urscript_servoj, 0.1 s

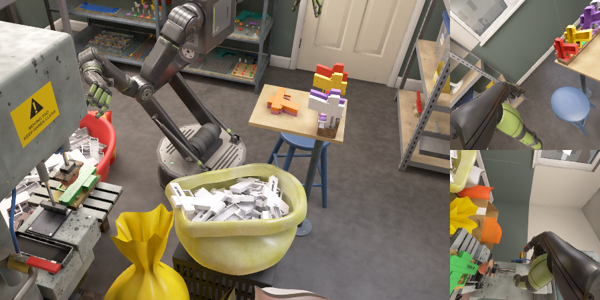R joints -17 37 107 101 60 -78 -90, 67 -786 235, 13 -87 -48, 97 0 25, 35, tips 15 12 124, 15 81 125, 6 44 74, -10 40 66, -21 40 60. L joints 90 89 -59 131 85 -85 42, 363 339 262, 0 0 -100, -100 0 0, 96, tips 15 12 123, 21 -106 124, 4 -106 125, -13 -107 122, -28 -104 102. Torso joints 331. Base. Camera 899 -1493 975, -34 68 -65, 88 48 4
servoj([-0.2970, 0.6523, 1.8742, 1.7677, 1.0530, -1.3675, -1.5623]) # right
rq_move(162) # right
set_thumb([0.015, 0.012, 0.124]) # right
set_index([0.015, 0.081, 0.125]) # right
set_middle([0.006, 0.044, 0.074]) # right
set_ring([-0.010, 0.040, 0.066]) # right
set_little([-0.021, 0.040, 0.060]) # right
servoj([1.5664, 1.5544, -1.0369, 2.2927, 1.4871, -1.4911, 0.7396]) # left
rq_move(0) # left
set_thumb([0.015, 0.012, 0.123]) # left
set_index([0.021, -0.106, 0.124]) # left
set_middle([0.004, -0.106, 0.125]) # left
set_ring([-0.013, -0.107, 0.122]) # left
set_little([-0.028, -0.104, 0.102]) # left
set_torso([0.331])
set_base([0.000, 0.000, 0.0000])

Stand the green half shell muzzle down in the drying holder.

servoj([-0.3740, 0.6092, 1.8801, 1.6929, 1.1572, -1.3866, -1.8491]) # right
set_middle([0.006, 0.043, 0.074]) # right
set_ring([-0.010, 0.040, 0.067]) # right
servoj([1.5660, 1.5530, -1.0373, 2.2919, 1.4858, -1.4915, 0.7399]) # left
set_base([0.000, 0.000, -0.0001])
